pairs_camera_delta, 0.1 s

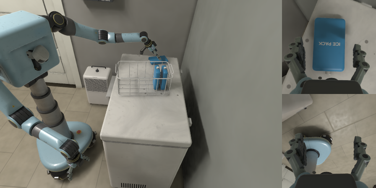R -352 424 974, -6 72 69, -46 59 -66, 104. L 146 -332 1495, 55 48 69, 27 67 -69, 104. Camera 1682, 5 -73 -68

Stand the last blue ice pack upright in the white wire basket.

R: position x=+0 y=+0 z=+0 | L: position x=+4 y=+14 z=+14 rotation rx=-0.1 ry=-0.4 rz=+0.4
